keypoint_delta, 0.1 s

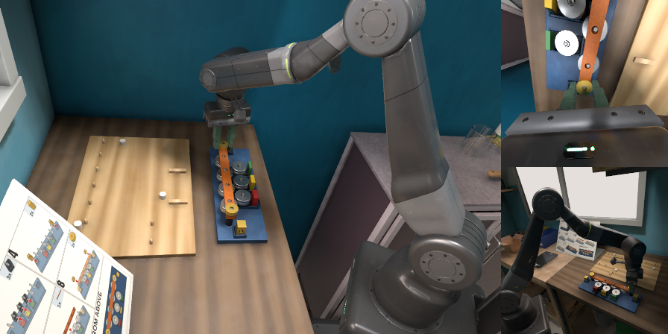R 24 588 780, 0 100 0, -92 0 -40, 27. Base. Camera 1509, 11 64 76, 99 -17 0

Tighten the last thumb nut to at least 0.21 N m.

R501500500494500476502499520 B500500500
